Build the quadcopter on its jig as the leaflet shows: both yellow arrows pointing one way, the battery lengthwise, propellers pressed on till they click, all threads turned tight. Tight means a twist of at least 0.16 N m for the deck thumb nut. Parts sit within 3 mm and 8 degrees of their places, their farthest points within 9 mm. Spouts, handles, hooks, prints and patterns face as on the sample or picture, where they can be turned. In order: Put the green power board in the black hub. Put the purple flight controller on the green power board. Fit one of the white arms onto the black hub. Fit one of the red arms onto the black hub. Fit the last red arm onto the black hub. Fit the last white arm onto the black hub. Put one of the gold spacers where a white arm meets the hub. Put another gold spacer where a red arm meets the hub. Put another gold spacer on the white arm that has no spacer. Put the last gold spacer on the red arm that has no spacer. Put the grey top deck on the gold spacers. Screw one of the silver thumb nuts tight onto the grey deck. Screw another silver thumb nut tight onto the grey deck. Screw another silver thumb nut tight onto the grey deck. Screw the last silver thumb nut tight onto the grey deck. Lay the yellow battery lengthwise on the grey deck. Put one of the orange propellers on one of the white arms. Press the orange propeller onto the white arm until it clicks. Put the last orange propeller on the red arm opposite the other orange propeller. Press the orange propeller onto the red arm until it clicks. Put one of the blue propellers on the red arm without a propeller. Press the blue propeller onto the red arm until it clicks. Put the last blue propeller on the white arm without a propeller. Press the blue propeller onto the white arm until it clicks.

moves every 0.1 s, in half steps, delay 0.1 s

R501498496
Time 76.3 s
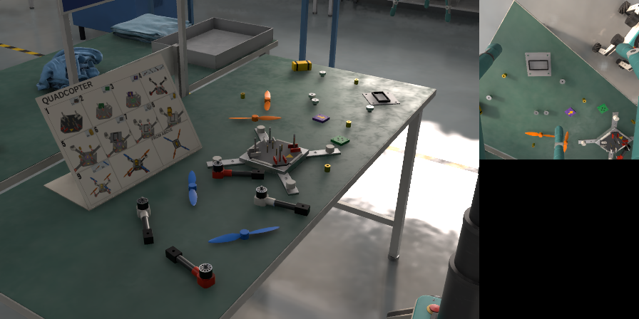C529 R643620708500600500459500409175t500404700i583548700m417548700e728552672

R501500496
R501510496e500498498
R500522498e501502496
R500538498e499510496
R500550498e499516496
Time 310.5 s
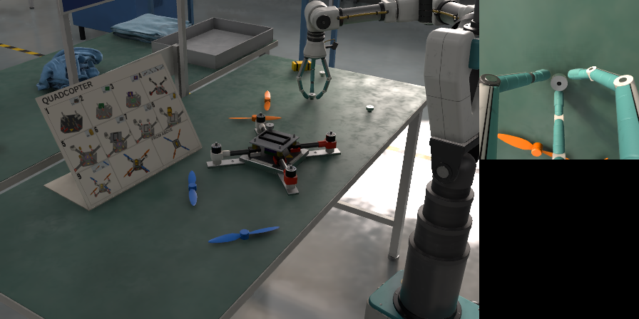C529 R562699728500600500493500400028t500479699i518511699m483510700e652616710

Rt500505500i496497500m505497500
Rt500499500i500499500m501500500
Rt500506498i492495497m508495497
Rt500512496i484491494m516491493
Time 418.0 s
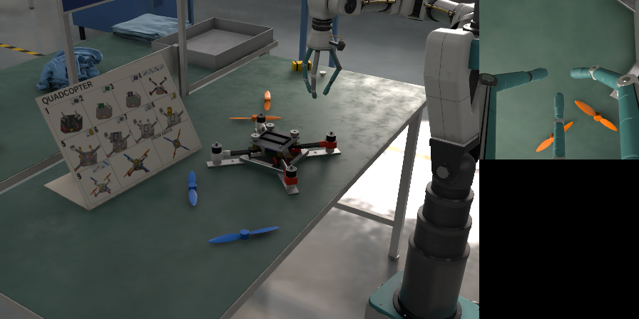C529 R560673673499600499402499482039t500474700i522513699m478513699e645612709

R608498620502474498500
R609498618502474498500
R608496620502474498500e635492491
R610498621500476498500
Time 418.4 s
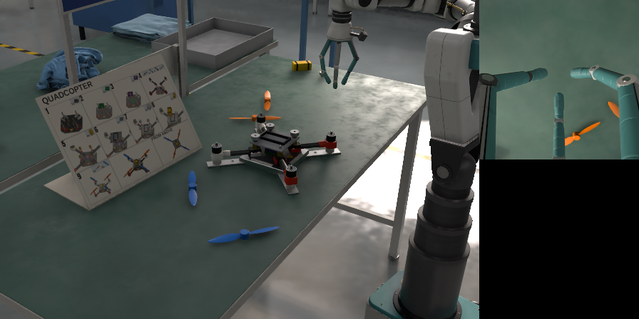C529 R578673694499600500405499468039t500474700i522513699m478513699e668612711

R610498621500476500500
R609498618500476500500
R609498618502474500500
R608496620502474498500
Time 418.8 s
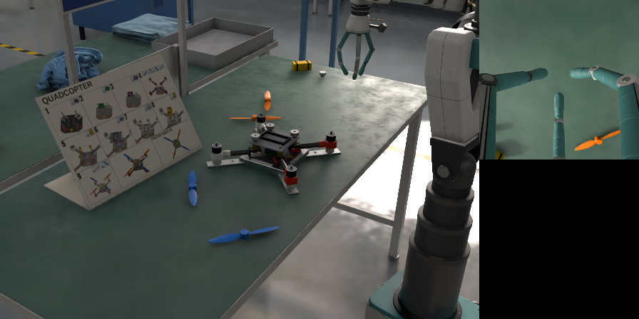C529 R596673714499600499411499455039t500474700i522513699m478513699e688611708

R608496620502474498500
R608498620502474498500
R607498618502476498500e553490478
R598496608502478500500
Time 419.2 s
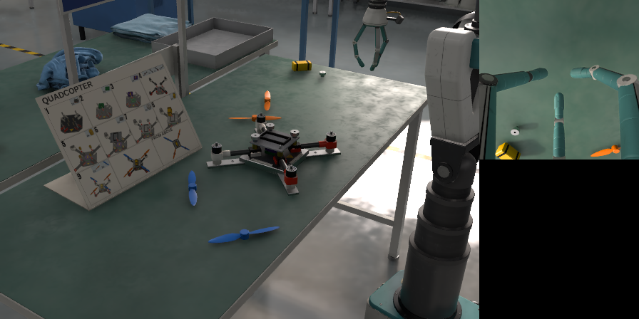C529 R614673735500600499418499442039t500474700i522513699m478513699e701611704

R585496593502480500500
R561496563502486500500
R537498536502492498500
hold
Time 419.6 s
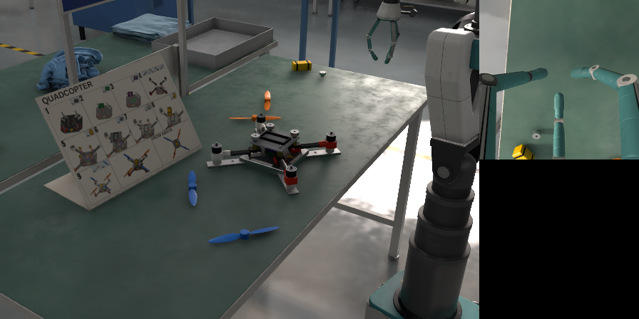C529 R629673751499600499426499433039t500474700i522513699m478513699e707609702

R505496503
hold
hold
hold
hold
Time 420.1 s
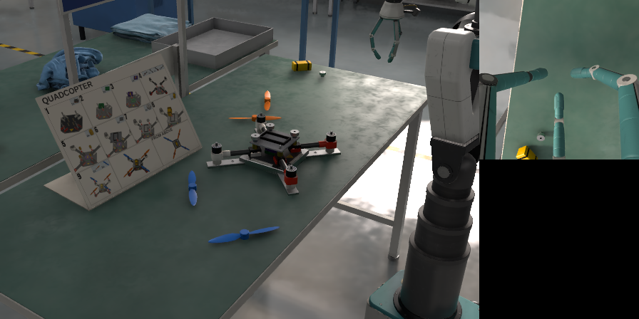C529 R631673754500600500426500432039t500474700i522513699m478513699e707609701

hold
R498496498
R496496497
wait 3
B500500501
B502494508
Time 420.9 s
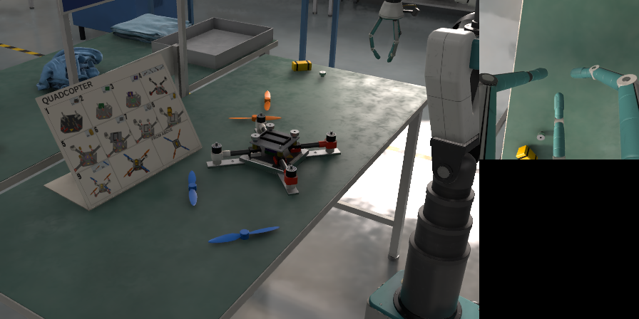C529 R631673754500600500426500432039t500474700i522513699m478513699e707609702

B505482522
B508469538
B511457551
B514449560
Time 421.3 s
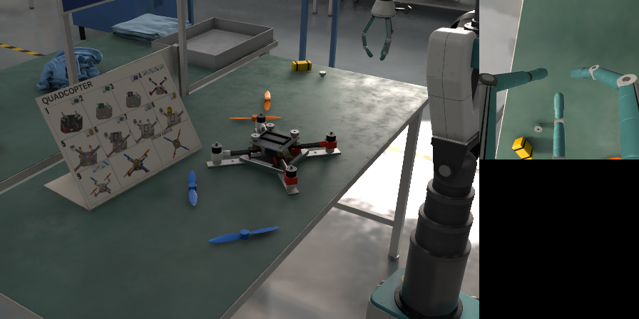C529 R622672758500600501431501428039t500474700i522513699m478513699e702609711

B516445567
B517445569
B517447567
B515452561
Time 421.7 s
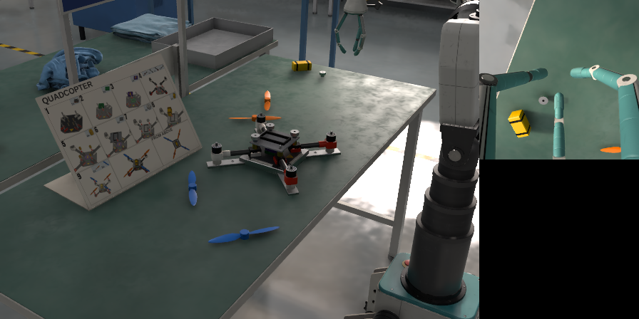C529 R599673775500600500445500416039t500474700i522513699m478513699e685610742

B512460551
B509470538
B505483523
hold
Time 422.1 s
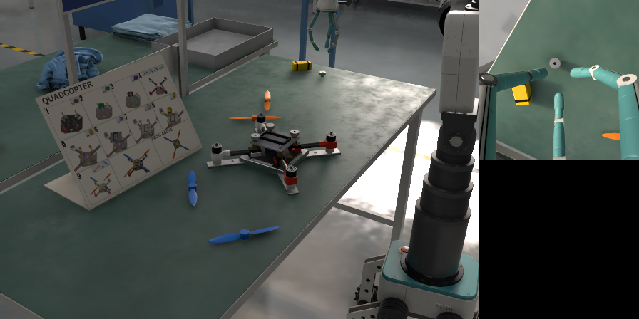C529 R577674783500600500459500409039t500474700i522513699m478513699e667609764

hold
hold
hold
hold
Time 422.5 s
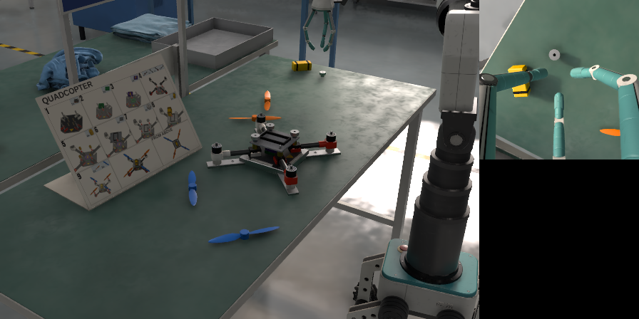C529 R574672781500600500460500408039t500474700i522513699m478513699e664609765

hold
hold
hold
hold
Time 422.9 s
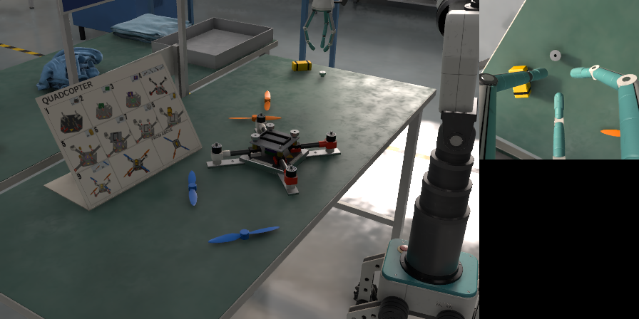C529 R574673782500600500460500408039t500474700i522513699m478513699e665609765

hold
R512502502t500499500m499500500
R521510508
R526528511500502500500
R525546509
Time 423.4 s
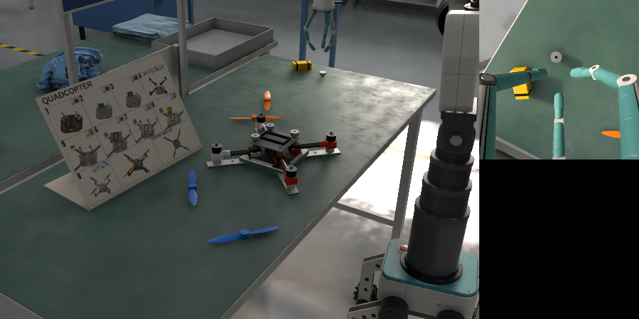C529 R576674783500600500460500408040t500473700i522513699m477513699e666609765

R515560505
R510568502
R504570499
R502570498
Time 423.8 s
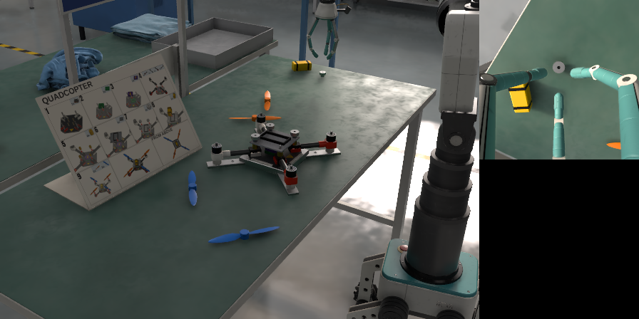C529 R578683785500600500459500409040t500473700i522513699m477513699e669611765

R500566498
R501558496
R501546496
R503532496
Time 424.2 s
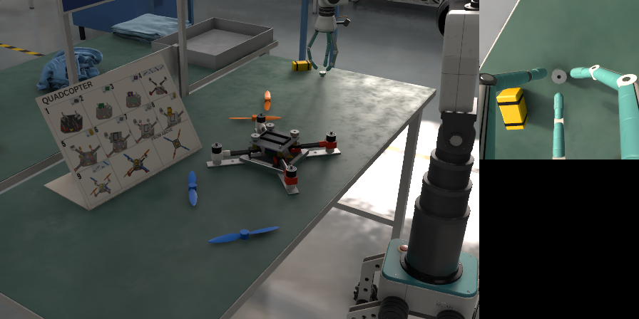C529 R579694785500600500459500409040t500473700i522513699m477513699e669614765

R500518498
R501508496
R501502496
hold
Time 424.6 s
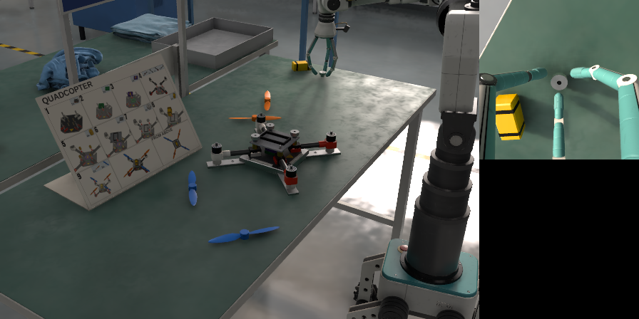C529 R579699785500600500459500409040t500473700i522513699m477513699e668615765

hold
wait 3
R502496500
hold
hold
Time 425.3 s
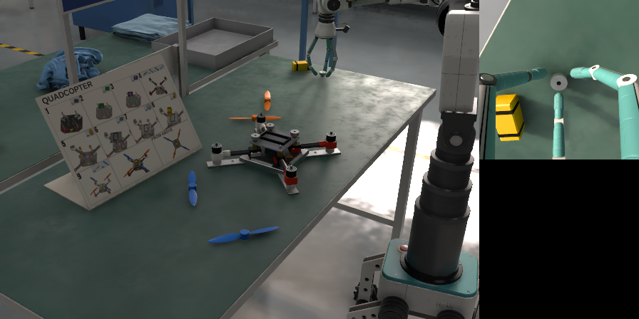C529 R579699785500600500459500409040t500473700i522513699m477513699e669615765

R502498498
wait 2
Rt500506500i496497500m504498500
hold
Rt500506500i496497500m504498500
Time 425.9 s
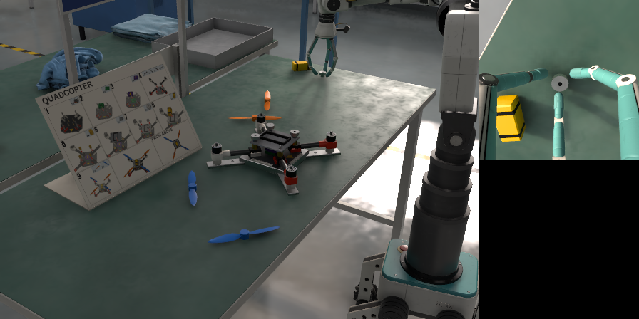C529 R579699785500600500459500409034t500477700i520512699m479512699e669615765

Rt500506500i496498500m504498500
Rt500506500i496498500m504498500
Rt500506500i496498500m504498500
Rt500506500i496498500m504498500
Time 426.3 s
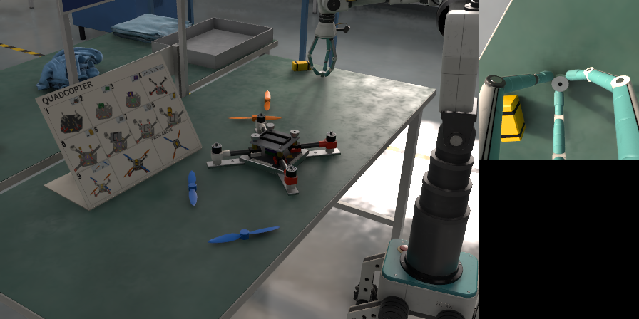C529 R579699785500600500459500409022t500484700i516509700m484509699e669615765

Rt500503499i496498499m503498499
Rt500508497i489493496m511493496
Rt500514494i481489492m519488492
Rt500516493i479488491m521487491
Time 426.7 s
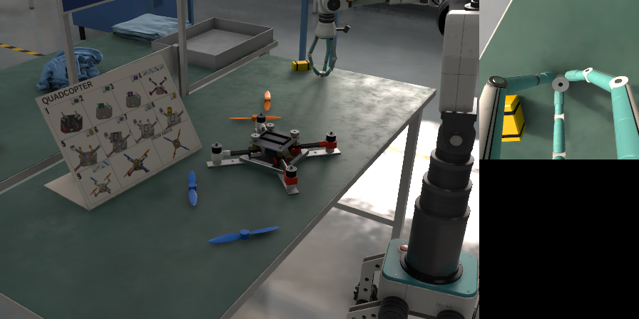C529 R579699785500600500459500409019t500487700i514508699m485509699e669615765

hold
Rt500514495
Rm521487491
Ri480489491
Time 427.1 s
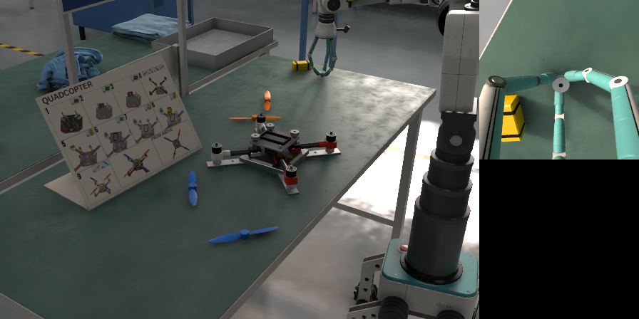C529 R579700785500600500459500409017t500488698i514508699m485509699e669615765

hold
R501494496
R501488496i480490492
R500478498
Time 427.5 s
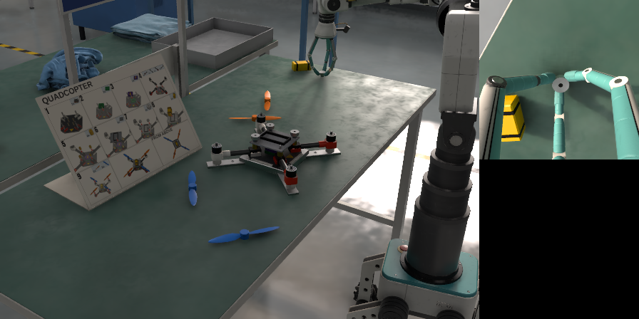C529 R579699785500600500459500409017t500488698i513507699m485509699e669615765

R502450498
R501422494
R498396481500492500500
R492384462500482500500
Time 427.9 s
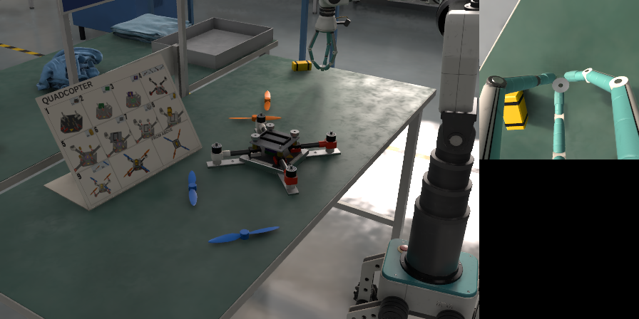C529 R579691785500600500459500409017t500488698i513508699m485509699e669613765

R478394426500464500500e483478503
R467414391500448500500i479491492
R461446363500436498500
R458470348500428498500
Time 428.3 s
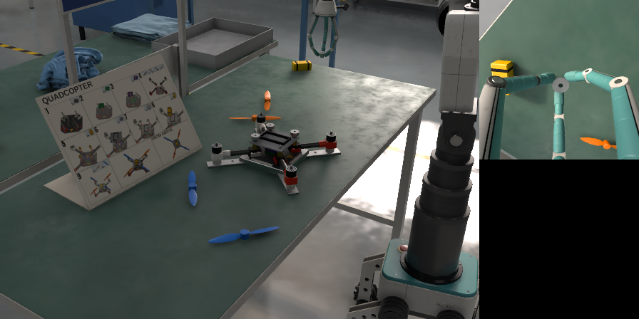C529 R575675773499600500479500402017t500488698i513508699m485509699e668610765

R457488342500424498500
R455494342500424500500
R455498342498424500500e425504497
R455498342498424500500
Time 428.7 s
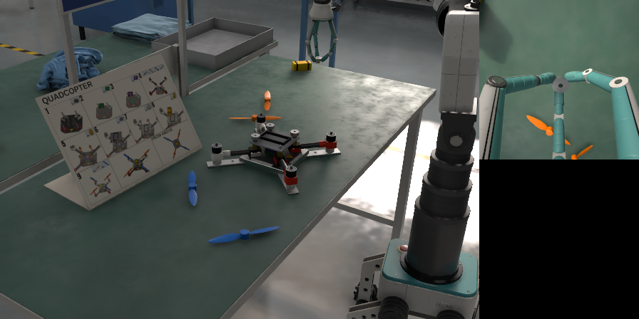C529 R568673747500600501522501402017t500488698i513508699m484509699e658611765

R455498342498424500500
R455498340500424500500
R455498340498424500500t500513496m522489491
R455498340498424500500e386506469
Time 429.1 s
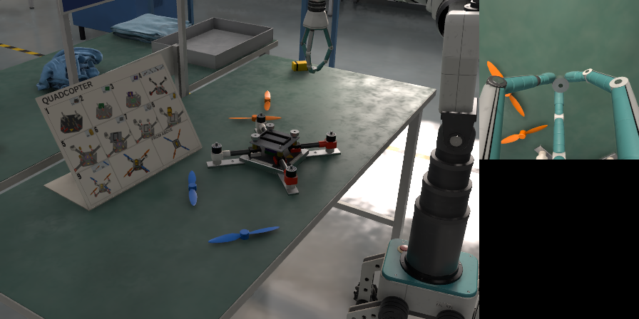C529 R560673721500600501561500421017t500488698i513508699m484509699e642612764

R455498342498424500500e382504459
R455498342500424502500e378504448
R455498342500424502500e379506443
R455498342500424502500e379506432
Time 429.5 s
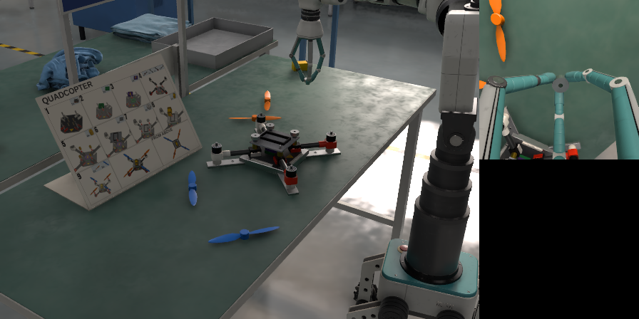C529 R552673695500600501589500455017t500488699i513508699m485509699e622612757

R455498342498424500500e379504422
R455498342498424500500
R455498340498424500500
R455498342500424502500
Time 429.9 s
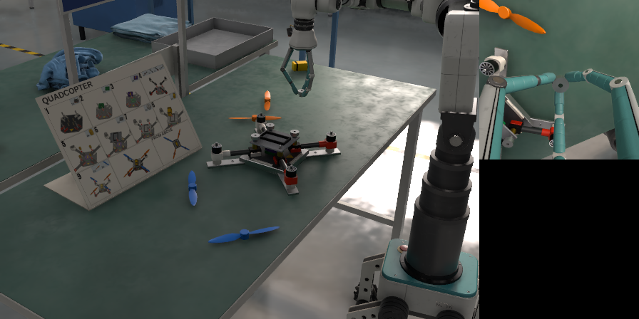C529 R545673669501600500600499497017t500488699i513508699m485509699e600613744

R455498342500424502500
R457498342500424502500t499513496i480490492m523489490
R457498340498424500500
R457498340498424500500e424492370
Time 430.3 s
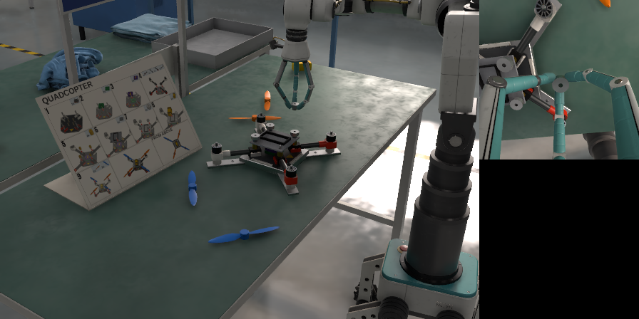C529 R537673643500600501592499540017t500488699i513508699m485509699e582613725

R455498342500424502500e434488364
R456498344500424502500
R460498355500430502500
R465500372498438502500
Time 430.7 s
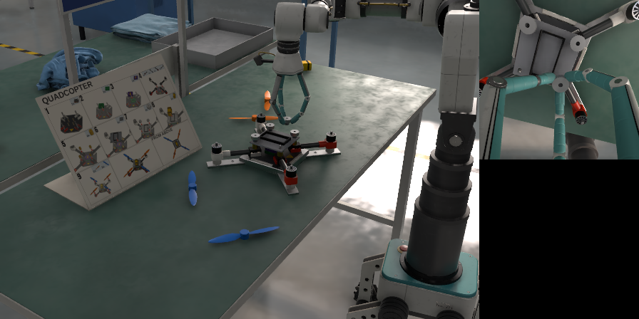C529 R530673617501600501566499575017t500488699i513508699m485509699e570611701

R476506409498456502500
R485510446498472502500
R495508474t499513496i479492492m522488491
hold
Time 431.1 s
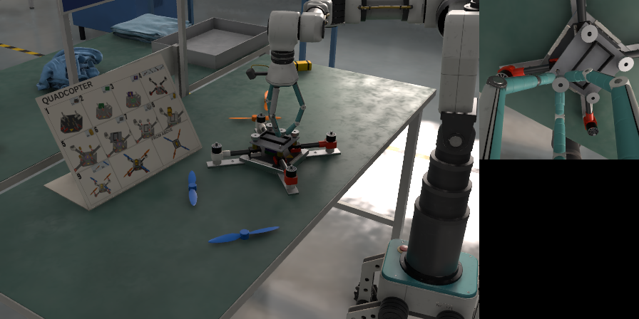C529 R525674603501600500545499589017t500488699i513508699m485509699e566611685

hold
hold
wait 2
R502500500
hold
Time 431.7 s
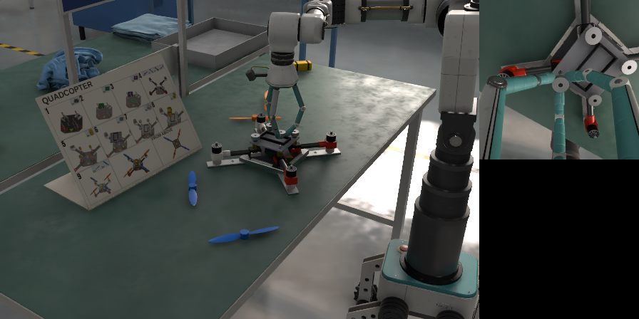C529 R525675602500600500544500590017t500487699i513508699m485509699e566612684

hold
R500500500502494500500
R500504500502488500500
R500512498502488500500
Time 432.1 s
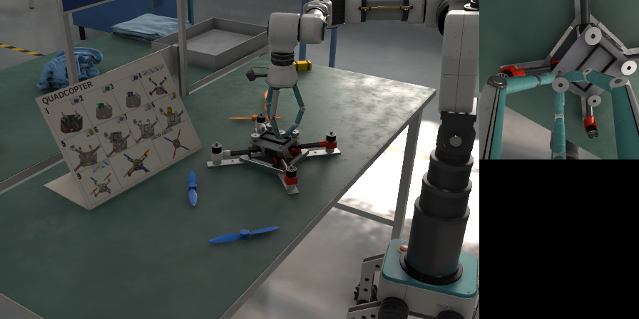C529 R525675602500600500543500590017t500487699i513508699m485509699e566612684

R500520498500490500500
R500524498
R502526498
R502522498
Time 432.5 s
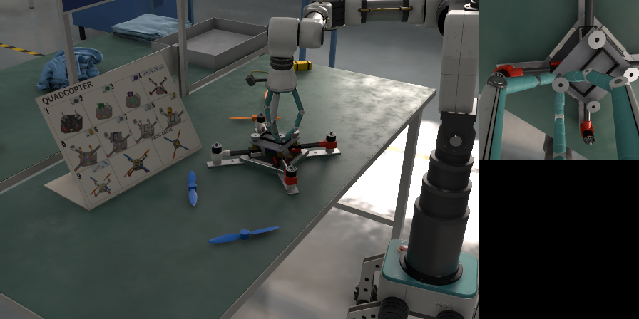C529 R525678602500600500538500592017t500487699i513508699m485509699e566613684

R502518498
R500510498
hold
Rt499512496m523488490
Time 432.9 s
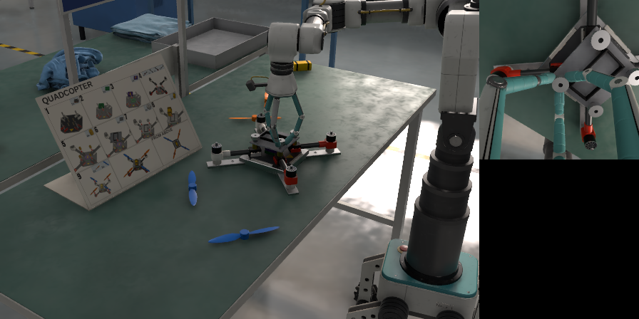C529 R525681602500600500538500592017t500487699i513508699m485509699e566615684

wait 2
R500500500
R500502500
hold
R502502500
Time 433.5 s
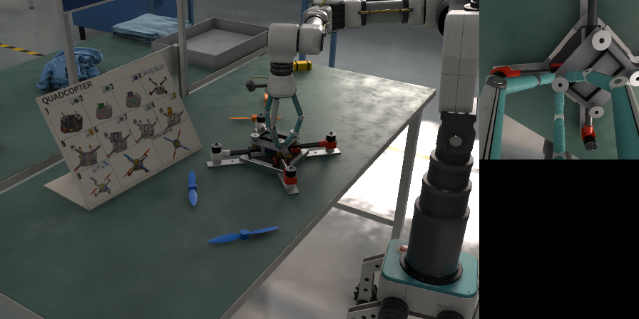C529 R525682602500600500538500592017t500487699i513508699m485509699e566615684

hold
hold
R500500500500524500500
R500500500500550500500
R500500502500588500500e500504502
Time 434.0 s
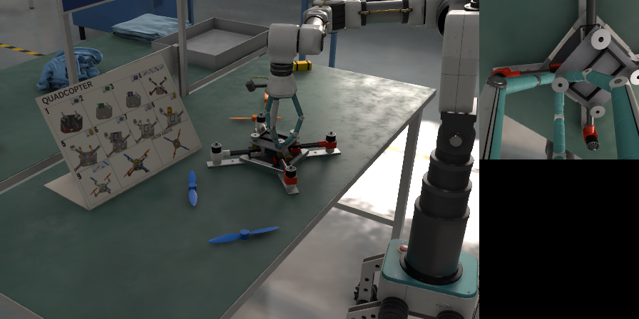C529 R525682603500600500544500590017t500487699i513508699m485509699e566616684

R499500504502616500500
R501500504502636500500
R501500504502644502500
R501500504500648502500
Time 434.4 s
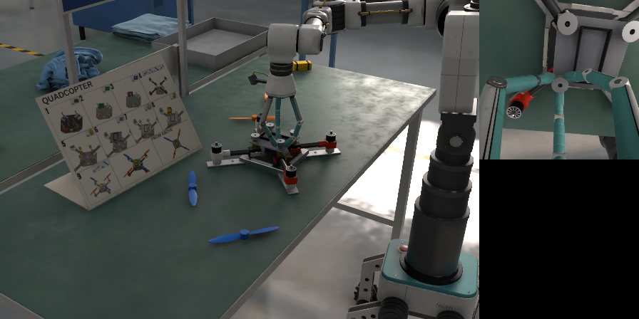C529 R525682603500600500589500545017t500487699i513508699m485509699e566617685

R503500505500648502500
R503500505500648500500e502512502
R504500503500648500500
R504500503500648500500
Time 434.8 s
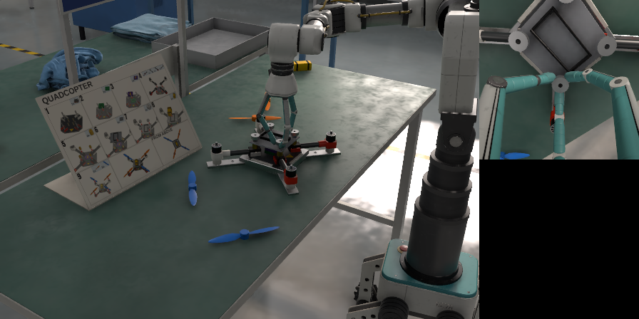C529 R525682604500600500593500464017t500488699i513508699m485509699e567619685

R506500501500648500500
R506500501500648500500
R506500499500648500500e500508498
R507500497500646500500e498484502
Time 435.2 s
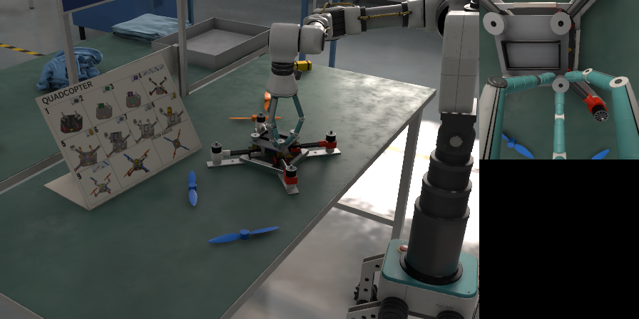C529 R526682604500600500535500406017t500488699i513508699m485510699e567622685

R505498497500646500500
R505498497500648500500
R505500495500648500500
R503500495500648500500e502514492
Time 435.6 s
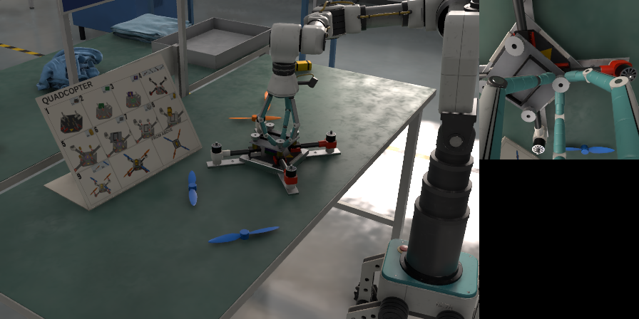C529 R526682604500600500454500411017t500488699i513508699m485510699e567621686

R503498495500648500500e499494496
R501498494500648500500e496480497
R501498494500648500500t499511496i479493492m522487490
R499498494500648500500
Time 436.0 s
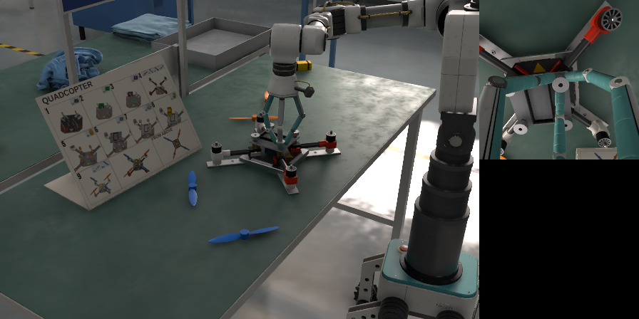C529 R527682603500600500403500475017t500488699i513508699m485510699e567621685

R499498496500648500500e499510494
R497498495500646502500
R497498495500646502500
R496498497500646502500
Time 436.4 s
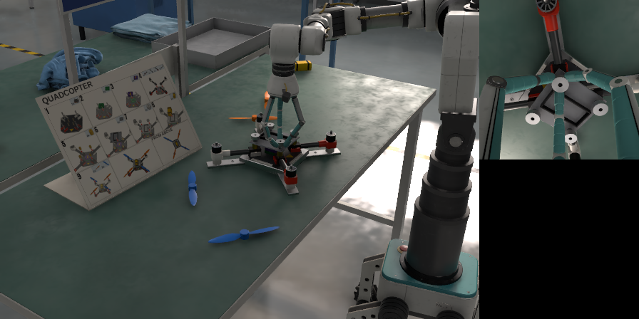C529 R526682603500600500417500556018t500487699i513508699m485509698e567622684

R496498497500644500500
R498498500500624500500e502514492
R498498500500598500500
R500498500500562500500
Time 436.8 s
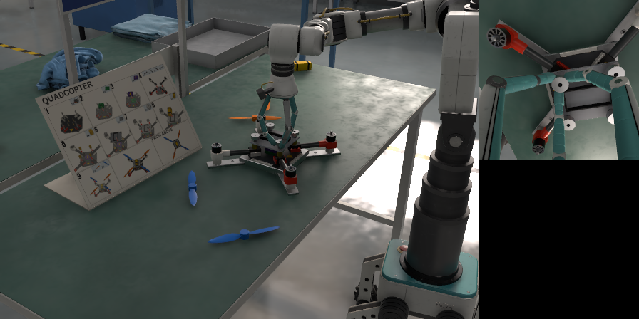C529 R525682602500600500479500598018t500487699i513508699m485509698e567625683

hold
hold
hold
hold
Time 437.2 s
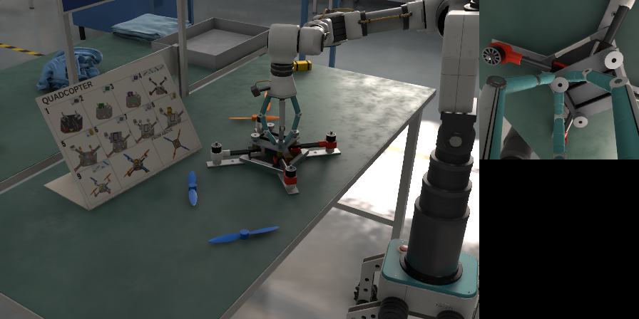C529 R525682602500600500499500600018t500487699i513508699m485509698e567626683

R500498498502498500500t499509497i485495495m518491493
R500496498502492500500t500503499i495498498m506497498
R502496500500474500500t500499500i501500500m499500500
R504494503500448500500t500499500i501501500m499501500
R503494505500412500500t500498500i501501500m499501500
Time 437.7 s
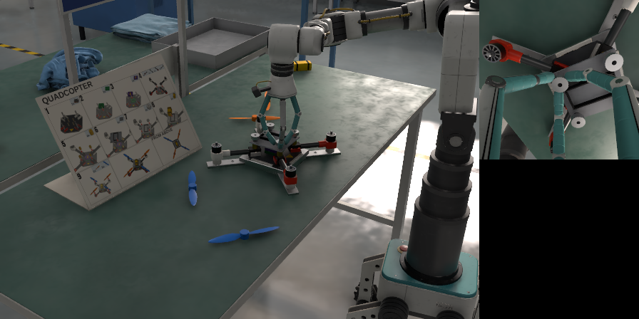C529 R525682602500600500491500600021t500485699i514508699m483509699e567626682

R504494503500382500500t500498500i502501500m499502500
R504496501500364500500t500498499i503502500m498502500e498478510
R504498501500356500500t500498499
R502498500500354500500t500499500m501500500
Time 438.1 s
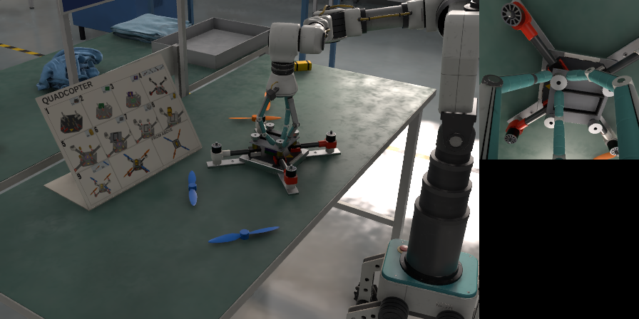C529 R526681603500600500433500574027t500482699i517510699m481511699e567623684

R502498498500352500500m502499500
R500498498500352498500t500499500
R500498498500352500500t500498500i501500500m499500500e497478504
R500500498500354500500t500498500
